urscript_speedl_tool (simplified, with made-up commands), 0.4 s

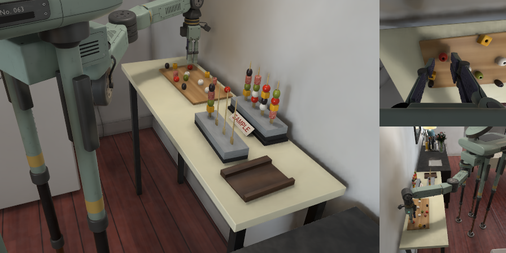R 22 529 1439, 0 100 0, 34 0 -94, 36. Base. Camera 598, 2 53 85, 100 -4 0

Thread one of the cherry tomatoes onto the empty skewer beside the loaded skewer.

speedl(in_tool([0.000, 0.000, 0.025, 0.00, 0.00, 0.00]), a=5)
rq_move(179)
set_base([0.000, 0.000, 0.000])
